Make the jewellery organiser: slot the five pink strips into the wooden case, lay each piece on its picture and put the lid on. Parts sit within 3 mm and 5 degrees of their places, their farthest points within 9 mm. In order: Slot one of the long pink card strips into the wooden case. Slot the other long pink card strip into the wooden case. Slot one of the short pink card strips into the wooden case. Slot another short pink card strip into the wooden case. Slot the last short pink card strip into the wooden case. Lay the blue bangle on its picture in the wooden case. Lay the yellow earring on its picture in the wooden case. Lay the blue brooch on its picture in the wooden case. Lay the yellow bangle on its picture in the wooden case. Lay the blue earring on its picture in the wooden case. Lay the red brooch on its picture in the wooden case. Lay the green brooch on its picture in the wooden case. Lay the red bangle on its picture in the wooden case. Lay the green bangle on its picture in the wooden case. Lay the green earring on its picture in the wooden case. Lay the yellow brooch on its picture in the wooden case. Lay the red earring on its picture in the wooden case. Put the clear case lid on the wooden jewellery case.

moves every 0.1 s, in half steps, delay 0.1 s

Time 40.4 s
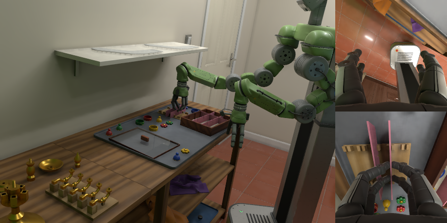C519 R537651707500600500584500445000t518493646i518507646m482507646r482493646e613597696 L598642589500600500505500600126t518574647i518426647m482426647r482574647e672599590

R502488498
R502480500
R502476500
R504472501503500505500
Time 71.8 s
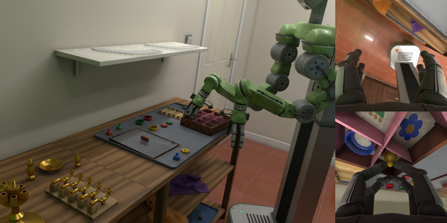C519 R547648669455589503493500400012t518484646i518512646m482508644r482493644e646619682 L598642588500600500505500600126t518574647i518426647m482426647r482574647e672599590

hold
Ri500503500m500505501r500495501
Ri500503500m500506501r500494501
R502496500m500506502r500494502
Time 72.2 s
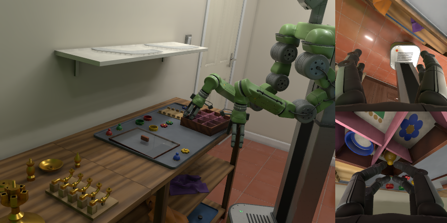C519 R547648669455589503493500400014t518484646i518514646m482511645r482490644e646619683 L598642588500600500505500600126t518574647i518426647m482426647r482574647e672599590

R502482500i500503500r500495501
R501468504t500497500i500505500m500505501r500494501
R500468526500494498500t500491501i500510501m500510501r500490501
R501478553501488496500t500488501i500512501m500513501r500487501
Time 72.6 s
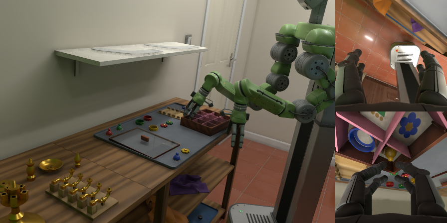C519 R548644670455589503493500400020t518482646i518518646m482517646r482483646e646618682 L598642588500600500505500600126t518574647i518426647m482426647r482574647e672599590

R501490581499482494500m500511500
R500496599499478492500t500495500
R500500609502474490500
R500502609502474490500
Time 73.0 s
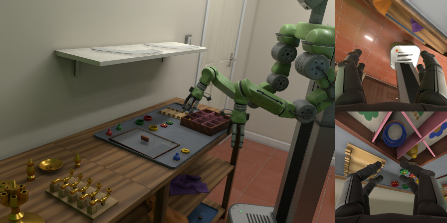C519 R547643687460591497507499400041t518471647i518528647m482528647r482472647e644617688 L598642588500600500505500600126t518574647i518426647m482426647r482574647e672599590

R500500609502474490500
R500500609504474490500
R500500609504474490500
R498500609504476490500
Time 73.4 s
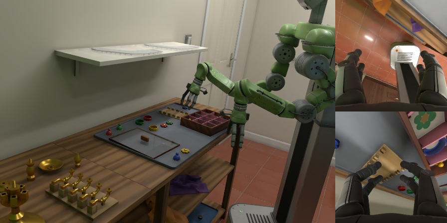C519 R547643709467594491525499403041t518471647i518528647m482529646r482471647e638613696 L598642588500600500505500600126t518574647i518426647m482426647r482574647e672599590

R498498609506476491500
R501500606506474491500
R501498602506476491500
R501498591505478493500
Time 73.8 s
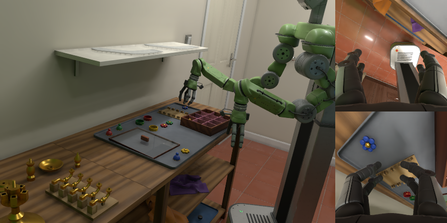C519 R547644731476596488542499409041t518471647i518528647m482529646r482471647e630606707 L598642589500600500505500600126t518574647i518426647m482426647r482574647e672599590

R501498569505484495500
R501498545505488497500
R503498521
hold
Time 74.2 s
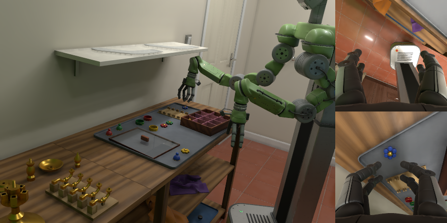C519 R547644745481597487552499415041t518471647i518528647m482529646r482471647e625600715 L598642589500600500505500600126t518574647i518426647m482426647r482574647e672599590

R502498498
hold
R500502498
R500518498500502500500
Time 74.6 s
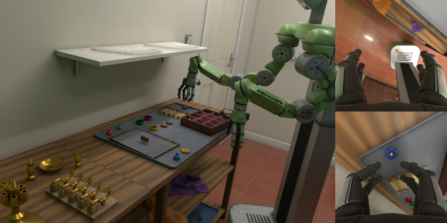C519 R547644745481597488552500415041t518471647i518528647m482529646r482471647e625600716 L598642589500600500505500600126t518574647i518426647m482426647r482574647e672599590

R501536496
R501544496500502500500
R503544496500504500500
R502538498
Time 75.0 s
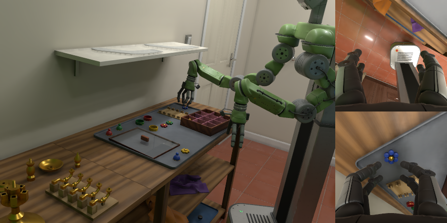C519 R546651745481597488551499414041t518471647i518528647m482529646r482471647e625602715 L598642589500600500505500600126t518574647i518426647m482426647r482574647e672599590

R502534498502502500500t500503500i500496500m500498500r500503500
R500520498t500505500i500494500m500495500r500505500
R502512498t500505500r500505500
Rt500505500i500494500m500495500r500505500
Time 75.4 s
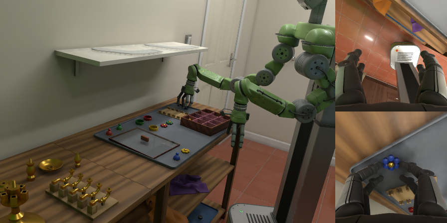C519 R546657744481598489550500413035t518475647i518525647m482526646r482474647e626604715 L598642589500600500505500600126t518574647i518426647m482426647r482574647e672599590

R502504498t500505500m500495500r500505500
Rt500502500i500498500m500499500r500501500
Rt500505498i500493498m500496499r500505498
hold
Rt500506498i500491498m500495499r500506498
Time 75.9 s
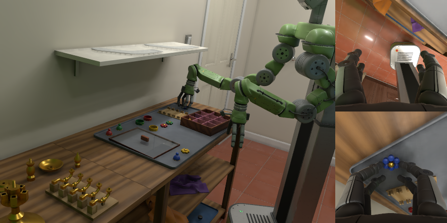C519 R546657744481598489550500413032t518477647i518525647m482522646r482479646e626604715 L598642588500600500505500600126t518574647i518426647m482426647r482574647e672599590

hold
R502500500
R502496500
R502478500
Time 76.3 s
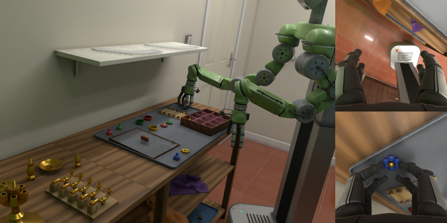C519 R546657744481598489550500413031t518477647i518524647m482517645r482484645e626604715 L598642588500600500505500600126t518574647i518426647m482426647r482574647e672599590

R503454496500502502500
R505430483500504502500t500505499i500493498r500499501
R509424461500508500500
R512446429500516500500m500501500
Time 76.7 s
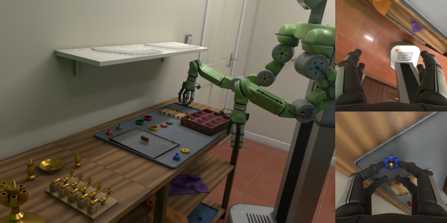C519 R547648742480597489548500412031t518477647i518524647m482517645r482484645e626603714 L598642589500600500505500600126t518574647i518426647m482426647r482574647e672599590

R516476403500522500500
R518496390500524498500
R519498388500524498500
R518500390498524500500i500492498m500499500r500501500
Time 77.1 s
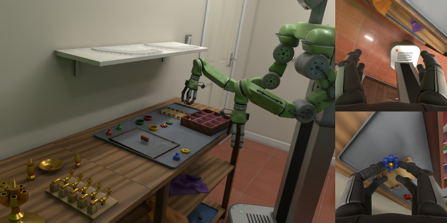C519 R550643723479597493534501406031t518477647i518524647m482518645r482483646e631607705 L598642589500600500505500600126t518574647i518426647m482426647r482574647e672599590

R518500390498526500500r500501499
R518500390498526500500
R518498390498524500500
R520498390498524500500
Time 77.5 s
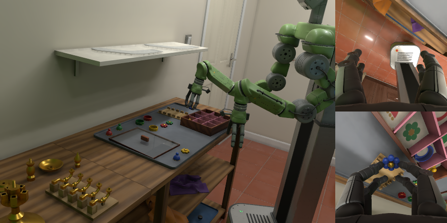C519 R553643701478597497516500401031t518477647i518524647m482517645r482484645e637612694 L598642589500600500505500600126t518574647i518426647m482426647r482574647e672599590

R518498390500524500500
R518500390500524500500
R518500392498524500500
R519500398498524500500
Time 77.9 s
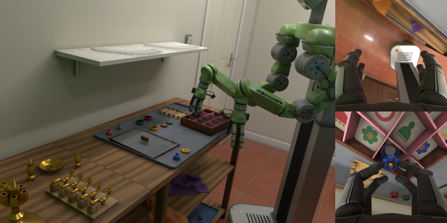C519 R557643678477597501499501400031t518477647i518524647m482517645r482484645e641614686 L598642588500600500505500600126t518574647i518426647m482426647r482574647e672599590

R516498405498522500500
R514498427498516500500
R508498451498510500500
R506500477
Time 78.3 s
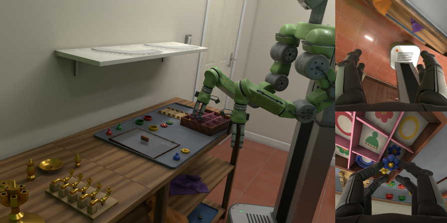C519 R560643661478597504485500401031t518477647i518524647m482517645r482484645e641614679 L598642588500600500505500600126t518574647i518426647m482426647r482574647e672599590

hold
hold
hold
hold
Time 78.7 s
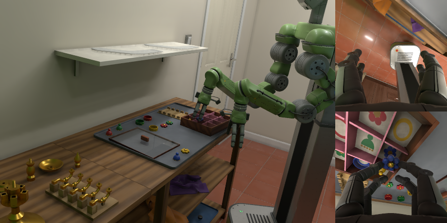C519 R560643659478597504484500401031t518477647i518524647m482517645r482484645e641614678 L598642588500600500505500600126t518574647i518426647m482426647r482574647e672599590

hold
R502498502
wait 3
R502512502
R502522502t500504499i500494499
R502520502t500501500i500498500
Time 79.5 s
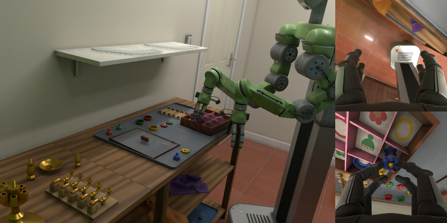C519 R560644659478598503484500401031t518477647i518524647m482517645r482484645e641614678 L598642588500600500505500600126t518574647i518426647m482426647r482574647e672599590

R502510502t500499500i500501500m500501500
R502504502t500499500i500501500m500502500r500498500
R502504500t500498500i500502500m500503500r500497500
R502502500502500500500t500498500i500502500
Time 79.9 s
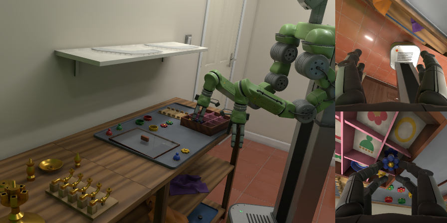C519 R560647660478598503484500401033t518476647i518525647m482518645r482484645e642615679 L598642588500600500505500600126t518574647i518426647m482426647r482574647e672599590

hold
Ri500503500
Ri500503500
R502496500i500504500
R502482500m500501500
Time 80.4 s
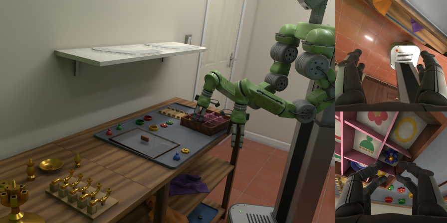C519 R560647660478597504484501401035t518474647i518525647m482520645r482482645e642616678 L598642588500600500505500600126t518574647i518426647m482426647r482574647e672599590

R498468500t500504499i500498500m500500501r500499502
R473472493499498506500t500506499i500490500m500498501r500501502
R445488487500496510500i500488500
R420498483502494512500t500505500i500495500m500497501r500504501
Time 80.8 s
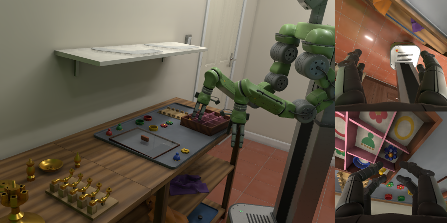C519 R558643659477597504485500401032t518477646i518525647m482520646r482481646e640614678 L598642588500600500505500600126t518574647i518426647m482426647r482574647e672599590

R404498480502492514500t500504500i500495500m500496500
R398498479501492518500t500504500m500497500r500503500
R398496477501490518500t500501500i500497499r500503499
R398496477501490520500t500504499i500492497m500493498r500508497
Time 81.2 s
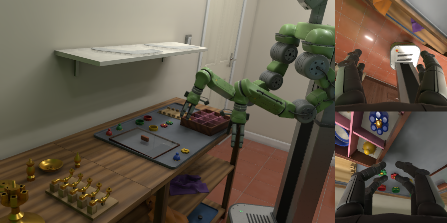C519 R539643655468595504489500401018t518483646i518517647m482516646r482484647e629610674 L598642588500600500505500600126t518574647i518426647m482426647r482574647e672599590

R396496477501490520500t500500501i500499500m500499500r500501500
R396498477501492520500t500504499i500494498m500494498r500506498
R398498477499492518500t500500501i500503501m500503501r500496501
R402498480499490518500
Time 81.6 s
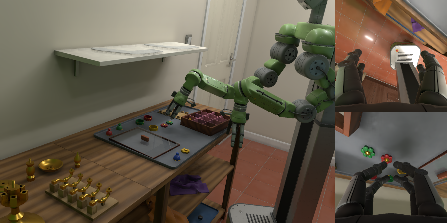C519 R518643650457590503496501400012t518484646i518513646m482513646r482488646e617602671 L598642588500600500505500600126t518574647i518426647m482426647r482574647e672599590

R412498481499492518500
R434496485500494514500i500502501
R457496491498496510500
R480496497
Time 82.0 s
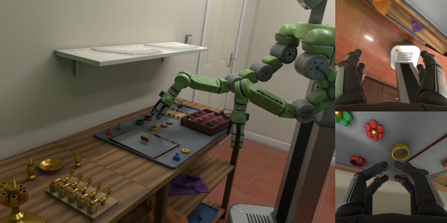C519 R499643646448585500501501400014t518485647i518515646m482515646r482485646e606591668 L598642588500600500505500600126t518574647i518426647m482426647r482574647e673599590

R496498499499498504500
hold
hold
R502514500
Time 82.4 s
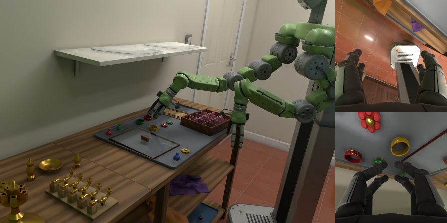C519 R496642646446584499502501400014t518485647i518515646m482515646r482485646e605589668 L598642588500600500505500600126t518574647i518426647m482426647r482574647e673599590

R502532500
R504540499
R504538499
R504534501
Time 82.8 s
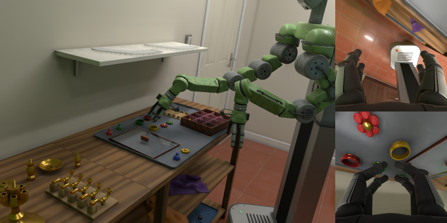C519 R496648646446584499502501400014t518485647i518515646m482515646r482485646e605589668 L598642588500600500505500600126t518574647i518426647m482426647r482574647e673599590

R504528501498500502500t500504499i500497500m500498500r500502500
R504518501t500506499i500495500m500496500r500504500
R504510503t500506500m500495500
R502502502t500504500i500495500m500495500r500504500
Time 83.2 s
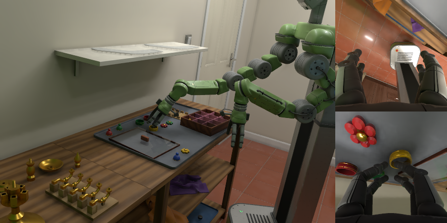C519 R497654645445584499502500400009t518488646i518513647m482514646r482486646e604589668 L598642588500600500505500600126t518574647i518426647m482426647r482574647e673599590

Rt500504500i500495500m500495500r500504500
Rt500505500i500495500m500495500r500504500
R504498501t500499500i500499500m500495500r500504500
Rt500499500m500496500r500504500
